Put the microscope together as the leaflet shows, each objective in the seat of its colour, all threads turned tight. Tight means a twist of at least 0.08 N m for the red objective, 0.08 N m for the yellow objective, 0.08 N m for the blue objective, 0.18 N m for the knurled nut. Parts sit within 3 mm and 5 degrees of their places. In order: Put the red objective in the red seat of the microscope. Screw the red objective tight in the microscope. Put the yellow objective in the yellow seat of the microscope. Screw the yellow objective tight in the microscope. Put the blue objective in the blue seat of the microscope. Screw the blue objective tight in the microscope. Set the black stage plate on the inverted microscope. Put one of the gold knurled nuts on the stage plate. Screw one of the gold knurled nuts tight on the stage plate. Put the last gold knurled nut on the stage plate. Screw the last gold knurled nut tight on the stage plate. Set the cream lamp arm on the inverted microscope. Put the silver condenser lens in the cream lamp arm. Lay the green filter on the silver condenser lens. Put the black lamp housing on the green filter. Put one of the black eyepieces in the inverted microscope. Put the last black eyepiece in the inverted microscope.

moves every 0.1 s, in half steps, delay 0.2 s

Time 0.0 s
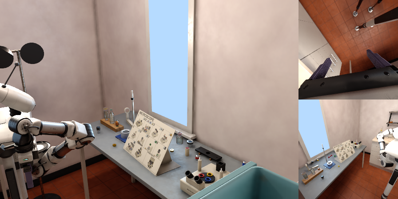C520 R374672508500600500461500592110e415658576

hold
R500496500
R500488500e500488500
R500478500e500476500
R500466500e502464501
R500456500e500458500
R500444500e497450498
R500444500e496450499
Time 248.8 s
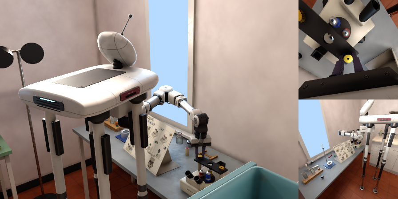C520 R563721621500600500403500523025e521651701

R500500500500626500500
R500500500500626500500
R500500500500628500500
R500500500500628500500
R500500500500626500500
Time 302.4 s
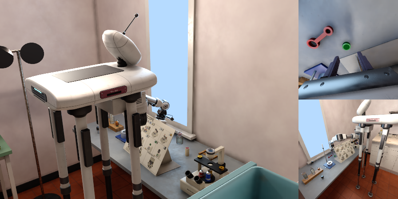C520 R505744742475596489538500408055e448642717

Re532456495
R501498501501500499500
hold
R500500500
hold
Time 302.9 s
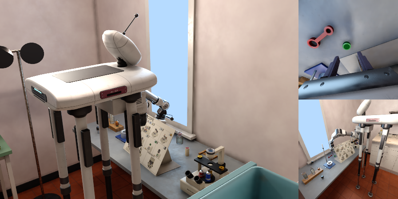C520 R505744743476596490538500408055e454633716

hold
R500506500e497510503
R500514500e492524506
R499526501e486540509
R500534503500500500487e485552510
R500542503e493548510
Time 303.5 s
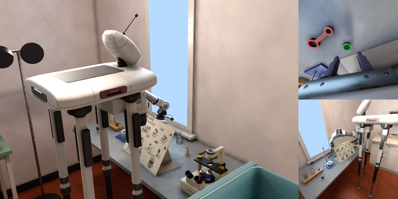C520 R505746743475596490538500408055e452637717

R499546501
R499540501
R500530500
R500518500
R500512500
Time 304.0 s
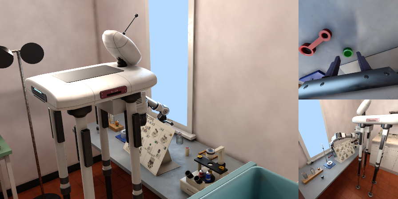C520 R505756743476596490538500408042e452646719

hold
hold
hold
R500500500499500501485
hold
hold
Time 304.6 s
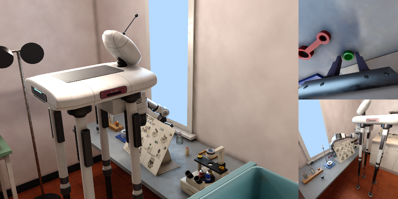C520 R505758743475596490538500408042e453647720

hold
hold
R500500500500500500494
R500498500
R501492499
R504482493
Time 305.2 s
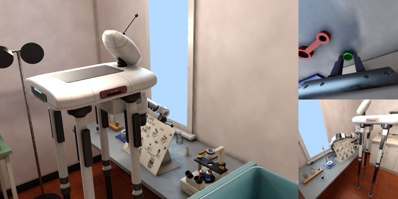C520 R505758743475596489538500408030e453648720

R511466477501502499500
R521452459501506499500
R535440433500510500500e496462490
R546436410499514499500e491474492
R554438396499516499500e503476494
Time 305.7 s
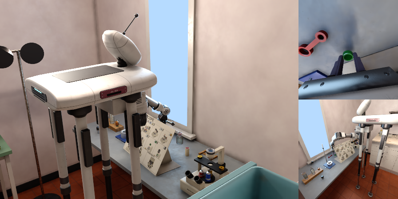C520 R509748735475596491535500406030e452641718

R557442390499518499500e521472498
R559446385499518499500e527490504
R559448385499518499500e531500508
R557448385499518499500e547492506
R558448386500520500500e564482506
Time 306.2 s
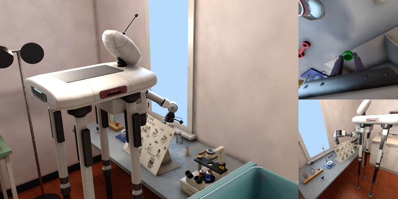C520 R522734708475597495520500402030e456637718

R558448386500520500500e567504512
R558448386500518500500e577516513
R558448386499518499500
R558448386499518499500
R558446386500518500500
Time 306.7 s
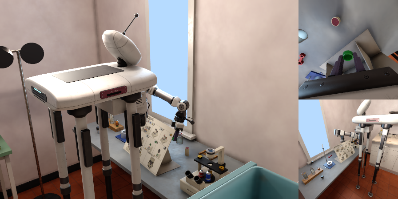C520 R535722683475597500505501400030e475636720

R558448386499518501500e619488479
R558448386499520501500e621514479
R558448386500520500500e624514467
R558448386500518500500e625500452
R558448386500518500500
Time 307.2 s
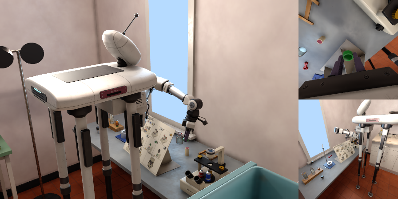C520 R549709654475597504488501401030e505635714

R557448385500518500500
R557450385500518500500
R557456388500518500500
R555466392499518501500
R547484409500514500500
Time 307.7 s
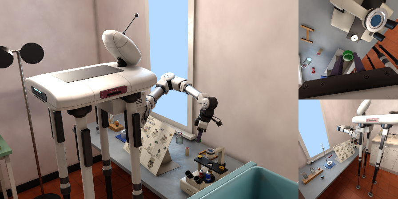C520 R565695622476597508471501404030e533630695

R537498430500510500500
R522508457
R512512479
hold
R501504499
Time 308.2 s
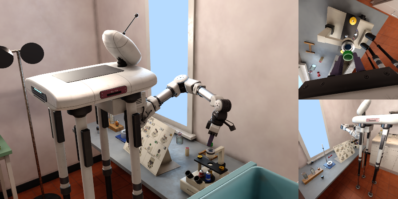C520 R573693607476596510464501407030e545630681

hold
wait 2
R500502500
R500506500
R500514503
R500518503
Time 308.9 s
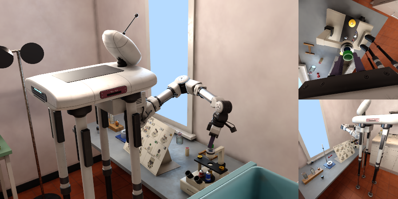C520 R573694606476597510464501407030e546631681

R500522503
R500522500
R500518500
R500512500
R500508500
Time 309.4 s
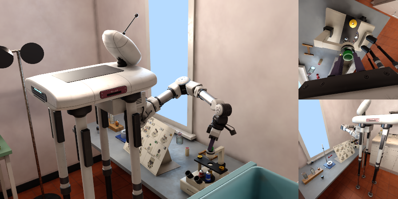C520 R573700607476597510464501407030e546633681

R500508500
R500508500
hold
hold
hold
